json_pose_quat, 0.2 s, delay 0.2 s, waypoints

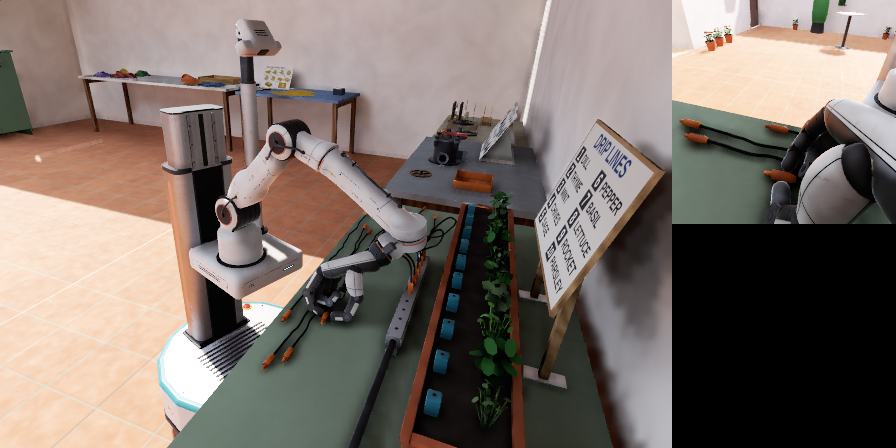R 584 -119 800, 13 -51 -85, -94 -34 6, 5, tips 25 48 155, 25 86 157, 9 62 106, -14 57 94, -31 56 85. Base. Camera 1108 -687 1420, -60 68 -43, 74 67 3
{"arm": {"position": [0.584, -0.119, 0.800], "rotation": [0.179, 0.793, -0.545, 0.208], "gripper": 0.005, "thumb": [0.025, 0.048, 0.155], "index": [0.025, 0.086, 0.157], "middle": [0.009, 0.062, 0.106], "ring": [-0.014, 0.057, 0.094], "little": [-0.031, 0.056, 0.085]}, "base": [0.000, 0.000, 0.000]}

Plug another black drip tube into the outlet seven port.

{"arm": {"position": [0.582, -0.119, 0.796], "rotation": [0.179, 0.793, -0.544, 0.206], "gripper": 0.006, "thumb": [0.024, 0.047, 0.155], "little": [-0.030, 0.056, 0.085]}}
